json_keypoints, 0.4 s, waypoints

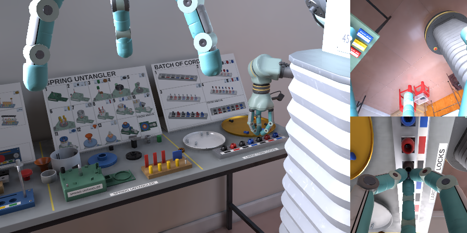R 82 -522 57, 0 0 -100, 24 97 0, 5, tips 0 -11 147, 9 5 147, -9 5 147. L 538 260 497, 0 0 -100, 0 -100 0, 142, tips 0 82 147, 71 -41 147, -71 -41 147. Base. Camera 536 581 553, -12 -93 -34, -99 15 -5
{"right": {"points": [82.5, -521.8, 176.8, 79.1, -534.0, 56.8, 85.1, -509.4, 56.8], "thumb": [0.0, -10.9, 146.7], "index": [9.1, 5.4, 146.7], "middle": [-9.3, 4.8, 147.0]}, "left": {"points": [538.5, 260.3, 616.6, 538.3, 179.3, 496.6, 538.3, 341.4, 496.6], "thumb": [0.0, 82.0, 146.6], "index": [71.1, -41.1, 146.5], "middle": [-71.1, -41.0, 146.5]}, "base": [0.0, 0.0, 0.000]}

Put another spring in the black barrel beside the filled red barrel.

{"right": {"points": [82.2, -522.1, 163.4, 79.5, -531.8, 43.4, 84.3, -512.4, 43.4], "thumb": [0.0, -9.5, 146.3], "index": [6.3, 3.4, 145.7], "middle": [-6.9, 3.2, 145.9]}, "left": {"points": [538.3, 260.5, 616.6, 538.0, 179.4, 496.6, 538.1, 341.5, 496.6]}, "base": [0.0, 0.0, 0.001]}
